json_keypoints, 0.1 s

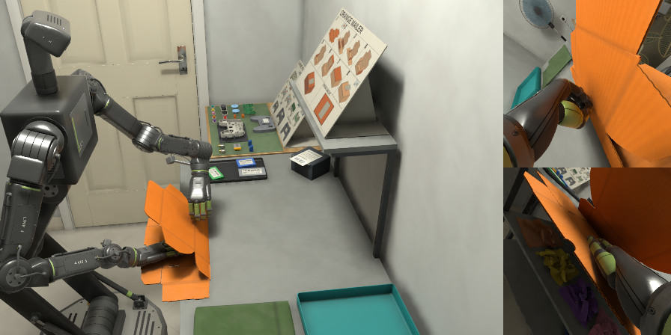R 314 -116 710, 38 14 -91, 73 57 39, 29, tips 55 105 74, 27 144 96, 4 153 102, -17 145 97, -40 123 85. L 418 0 833, 0 -4 -100, 5 100 -4, 0, tips 17 -50 117, 21 -58 123, 4 -58 122, -12 -62 122, -27 -64 109. Base. Camera 573 -1377 1850, 2 86 -52, 100 -3 -1
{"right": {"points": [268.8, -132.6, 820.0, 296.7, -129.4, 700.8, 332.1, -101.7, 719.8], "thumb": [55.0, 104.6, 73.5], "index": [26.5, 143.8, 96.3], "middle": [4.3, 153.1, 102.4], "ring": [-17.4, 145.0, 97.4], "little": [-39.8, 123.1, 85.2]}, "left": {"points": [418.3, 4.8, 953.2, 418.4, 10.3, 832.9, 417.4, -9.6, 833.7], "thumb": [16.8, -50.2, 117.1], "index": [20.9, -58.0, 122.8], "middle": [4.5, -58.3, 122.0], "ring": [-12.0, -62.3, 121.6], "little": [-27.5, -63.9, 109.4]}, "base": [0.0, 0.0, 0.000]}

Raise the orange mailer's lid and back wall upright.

{"right": {"points": [269.7, -130.2, 807.3, 297.9, -129.4, 689.5, 323.0, -109.6, 700.5], "thumb": [56.3, 101.3, 77.0], "index": [28.3, 129.7, 108.7], "middle": [7.2, 144.1, 111.5], "ring": [-17.6, 144.3, 97.9], "little": [-39.9, 122.8, 85.5]}, "left": {"points": [419.9, 3.9, 939.7, 420.2, 11.7, 819.2, 418.9, -16.7, 820.7], "thumb": [14.8, -37.2, 124.0], "index": [20.7, -61.8, 124.6], "middle": [4.5, -59.3, 125.0], "ring": [-12.1, -57.3, 121.6], "little": [-27.5, -58.9, 109.4]}}
